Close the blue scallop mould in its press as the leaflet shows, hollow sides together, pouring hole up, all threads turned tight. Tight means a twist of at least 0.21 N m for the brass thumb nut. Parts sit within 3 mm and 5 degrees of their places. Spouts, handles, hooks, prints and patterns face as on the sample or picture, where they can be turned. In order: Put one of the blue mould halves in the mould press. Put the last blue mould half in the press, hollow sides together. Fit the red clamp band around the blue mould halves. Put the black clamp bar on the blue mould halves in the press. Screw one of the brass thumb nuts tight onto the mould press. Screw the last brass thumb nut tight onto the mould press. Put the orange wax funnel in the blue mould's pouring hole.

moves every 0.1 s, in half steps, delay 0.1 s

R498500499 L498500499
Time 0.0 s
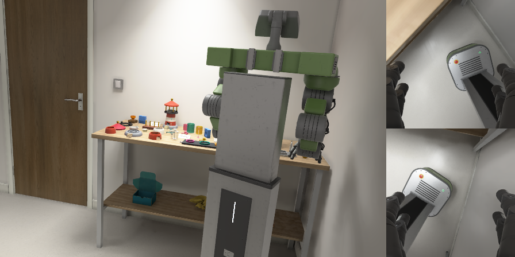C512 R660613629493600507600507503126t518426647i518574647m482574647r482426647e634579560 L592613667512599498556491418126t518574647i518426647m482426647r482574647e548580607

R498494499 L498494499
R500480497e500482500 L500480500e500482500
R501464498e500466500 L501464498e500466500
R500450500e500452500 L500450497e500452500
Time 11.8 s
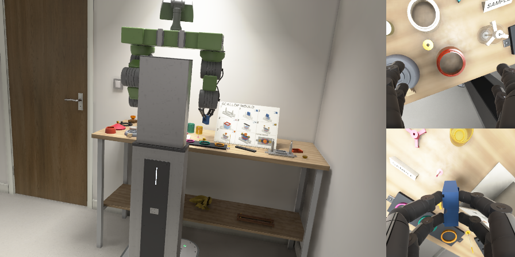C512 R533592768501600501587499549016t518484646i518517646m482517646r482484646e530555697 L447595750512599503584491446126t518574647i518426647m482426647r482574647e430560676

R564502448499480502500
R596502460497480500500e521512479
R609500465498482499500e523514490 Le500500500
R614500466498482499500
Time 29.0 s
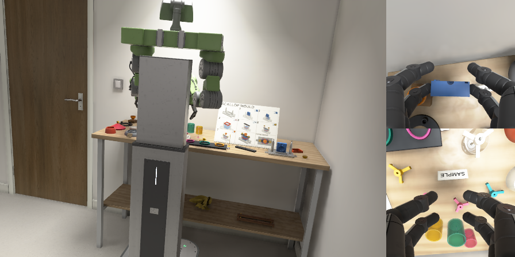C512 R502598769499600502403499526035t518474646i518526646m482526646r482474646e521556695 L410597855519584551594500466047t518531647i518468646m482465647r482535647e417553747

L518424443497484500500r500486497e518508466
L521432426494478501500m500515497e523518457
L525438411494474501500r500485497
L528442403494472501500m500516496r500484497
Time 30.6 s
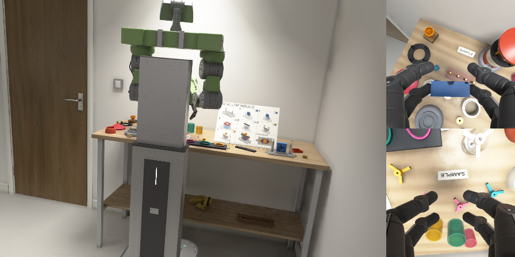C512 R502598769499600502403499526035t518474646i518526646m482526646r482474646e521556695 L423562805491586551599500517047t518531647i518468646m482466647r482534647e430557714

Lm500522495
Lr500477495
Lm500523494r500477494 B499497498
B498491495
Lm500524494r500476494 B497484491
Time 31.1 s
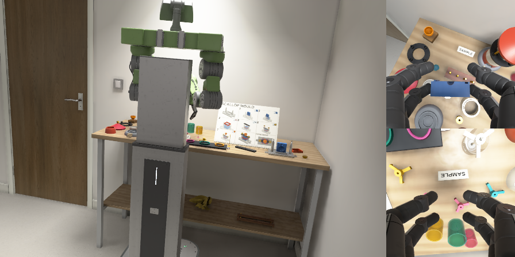C512 R502598768499600502404499526035t518474646i518526646m482526646r482474646e521556695 L424562805492586550599500517047t518531647i518468646m482466647r482534647e431557714

B496477487
Lm500525494r500475494 B494470483
B492464479
Lm500526493r500474493 B491458475
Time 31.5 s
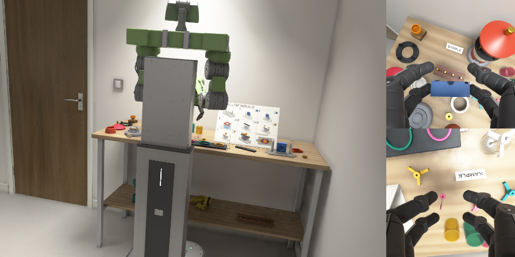C512 R519598762499600502405499531035t518474646i518526646m482526646r482474646e535556688 L442562803494586551599500512047t518531647i518468646m482466647r482534647e445557711

B490452472
Lm500527493 B489447469
Lr500473493 B487443466
B486438463
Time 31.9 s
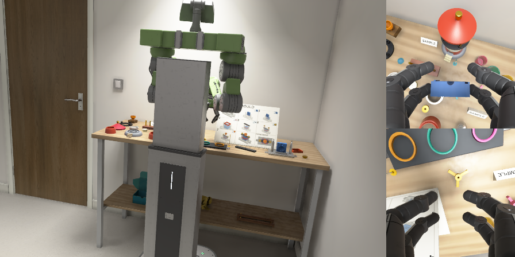C512 R544598751500600502407499538035t518474646i518526646m482526646r482474646e551556678 L470562798498586551600500505047t518531647i518468646m482466647r482534647e463557707

Lm500528493r500472493 B485435462
Lr500472492 B485432460
Lm500529492 B484430459
Lr500471492 B484428458
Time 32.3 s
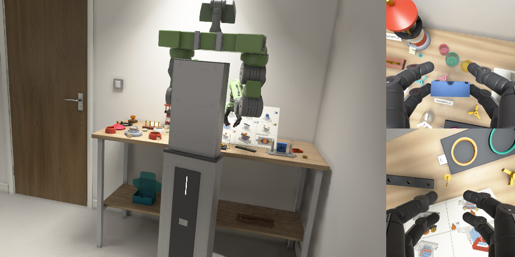C512 R579598732500600502412499548035t518474646i518526646m482526646r482474646e577556659 L511562786503586551600500494047t518531647i518468646m482466647r482534647e493557697

Lm500530492 B483427458
B483428458
Lm500530491r500470491 B483428458
Lm500531491 B484430458
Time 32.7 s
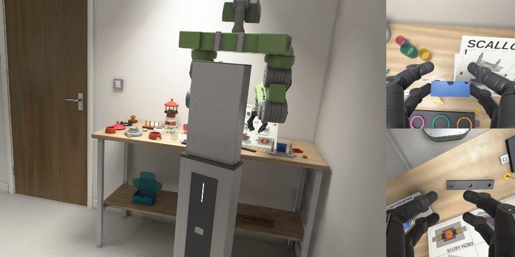C512 R615598706500600502419499558035t518474646i518526646m482526646r482474646e604556634 L554562768509586550598500482047t518531647i518468646m482466647r482534647e525557682

Lr500469491 B485432459
B485434461
Lm500532490 B486436463
Lr500468490 B487441465
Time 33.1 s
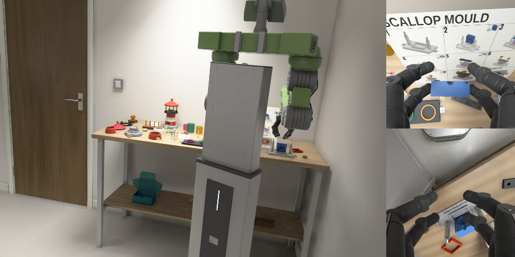C512 R646598678500600502426498567035t518474646i518526646m482526646r482474646e627556607 L592562746515586549596500471047t518531647i518468646m482466647r482534647e554557664

B488446468
R496498499500498500500 Lm500533490r500467490 B489451471
R494498501 B491456475
Lm500534489 B492462478
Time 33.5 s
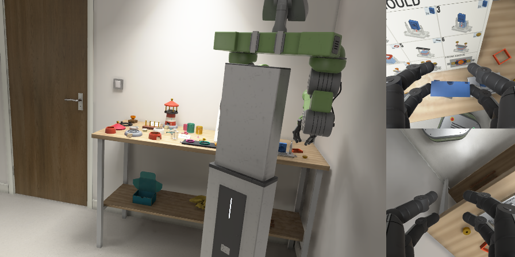C512 R667598653500600502432498573035t518474646i518526646m482526646r482474646e643556584 L620561726519586548593500462047t518531647i518468646m482466647r482534647e576557647

Lr500466489 B493468481
B495475485
Lm500535488 B497482489
Lr500465489 B498489494
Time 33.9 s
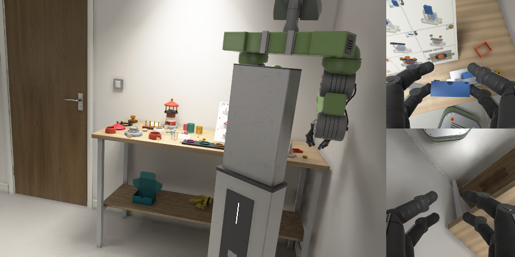C512 R679598638500600502435498576035t518474646i518526646m482526646r482474646e652556569 L635561714522586547591500458047t518531647i518468646m482466647r482534647e588557636

hold
Lm500536488r500465488
Lr500464488
Lm500536487
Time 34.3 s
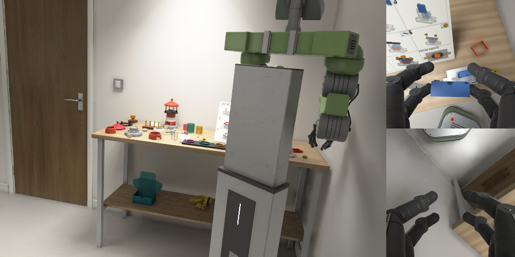C512 R680598637500600502436498577035t518474646i518526646m482526646r482474646e653556566 L637562712522586546590500457047t518531647i518468646m482466647r482534647e590557634

Lm500537487
Lr500463487
hold
Lm500538486
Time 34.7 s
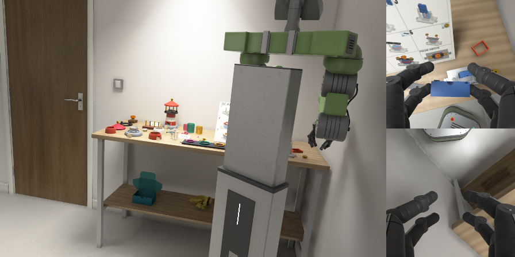C512 R680598637500600502436498577035t518474646i518526646m482526646r482474646e653556566 L637562712522586546590500457047t518531647i518468646m482466647r482534647e590557634

Lr500462487
hold
Lr500462486
Lm500539485
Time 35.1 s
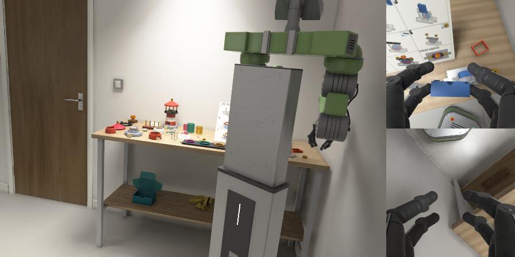C512 R680598637500600502436498577035t518474646i518526646m482526646r482474646e653556566 L637562712522586546590500457047t518531647i518468646m482466647r482534647e590557634

Lr500461486
L501500496
L505508494500498500500
L512520491500494500500
L518536489503490500500
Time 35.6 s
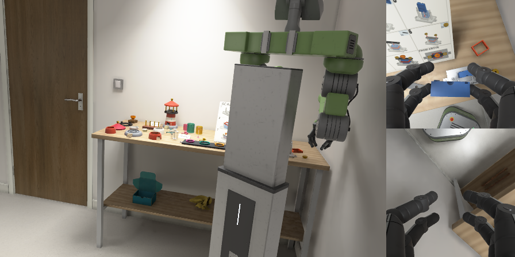C512 R680598637500600502436498577035t518474646i518526646m482526646r482474646e653556566 L638563712522586546591500458047t518531647i518468646m482466647r482534647e590557634

L528552483503486500500
L536568479503484500500
L543578477503482500500
L541582479503482500500
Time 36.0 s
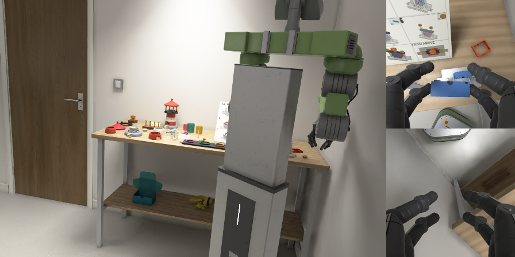C512 R680598637500600502436498577035t518474646i518526646m482526646r482474646e653556566 L645577709516585550595500469047t518531647i518468646m482466647r482534647e591565629

L536576479504484498500
L528564483504486498500
L518548489501490498500
L510532493
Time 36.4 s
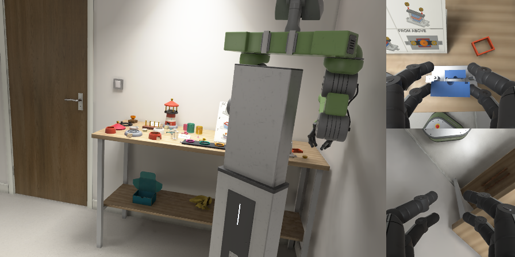C512 R680598637500600502436498577035t518474646i518526646m482526646r482474646e653556566 L651590706511584553598501478047t518531647i518468646m482466647r482534647e591569626

L504516495501498498500
hold
hold
hold
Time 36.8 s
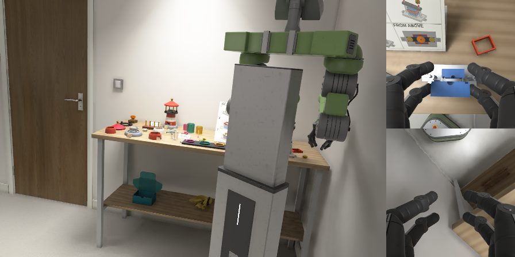C512 R680598637500600502436498577035t518474646i518526646m482526646r482474646e653556566 L652593706511584553598500480047t518531647i518468646m482466647r482534647e591570625

hold
L500506497
L501514498
L503528500
L504536501
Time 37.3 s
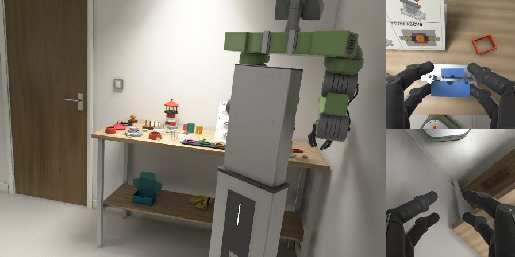C512 R680598637500600502436498577035t518474646i518526646m482526646r482474646e653556566 L652595706511584553598500480047t518531647i518468646m482466647r482534647e591571625

L506546499
L504548501500498500500
L506544502
L505536504
